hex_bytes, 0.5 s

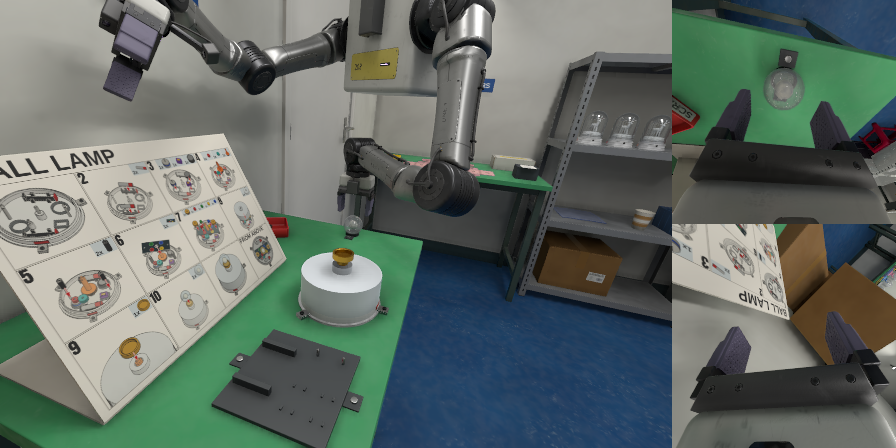R -307 -23 507, -2 76 -65, 63 -50 -60, 94. L 77 295 907, 0 100 0, 94 0 -34, 75. Base. Camera 380, 2 36 93, 100 -7 0

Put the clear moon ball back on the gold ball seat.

8008008008008008000008057FD9E880080080034B800800800
